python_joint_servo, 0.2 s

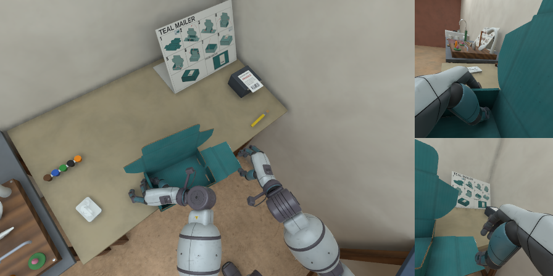R joints -6 8 -3 129 -26 -62 56, 529 -281 105, 45 0 -89, 68 -65 35, 43, tips 21 26 153, 30 90 155, 6 90 154. L joints 27 5 -40 88 -45 -87 133, 703 53 24, 70 -2 -72, -14 -99 -10, 33, tips 21 -42 153, 29 -67 155, 9 -124 159. Torso joints 553. Base. Camera 486 118 950, 22 -37 -90, -62 -77 16
right.servo_j([-0.097, 0.131, -0.049, 2.255, -0.462, -1.089, 0.972])
right.gripper.move(0.043)
right.move_thumb(0.021, 0.026, 0.153)
right.move_index(0.030, 0.090, 0.155)
right.move_middle(0.006, 0.090, 0.154)
left.servo_j([0.463, 0.081, -0.703, 1.540, -0.777, -1.524, 2.322])
left.gripper.move(0.033)
left.move_thumb(0.021, -0.042, 0.153)
left.move_index(0.029, -0.067, 0.155)
left.move_middle(0.009, -0.124, 0.159)
torso.move(0.553)
base.move(0.000, 0.000, 0.000)

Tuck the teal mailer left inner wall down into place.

right.servo_j([-0.087, 0.131, -0.060, 2.254, -0.491, -1.105, 0.980])
right.gripper.move(0.044)
right.move_middle(0.006, 0.090, 0.155)
left.servo_j([0.456, 0.089, -0.714, 1.527, -0.807, -1.493, 2.378])
left.gripper.move(0.018)
left.move_thumb(0.019, -0.053, 0.150)
left.move_index(0.029, -0.053, 0.150)
left.move_middle(0.008, -0.124, 0.159)
torso.move(0.552)
